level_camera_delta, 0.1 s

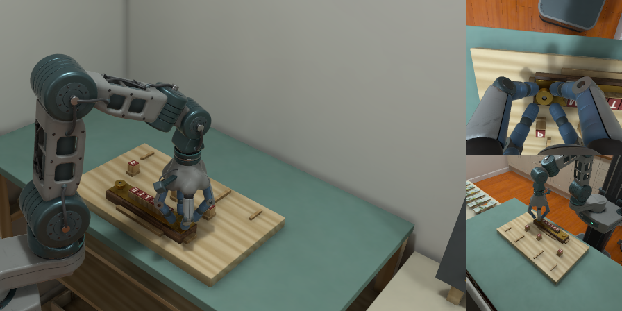R -32 869 1102, 0 100 0, -21 0 98, 32, tips 0 -25 158, 26 0 158, 0 26 158, -26 0 157. Camera 956, 5 53 85, 100 -10 0

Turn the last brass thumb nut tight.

R500501500500440500499t500500500i500500500m500499500r501500500
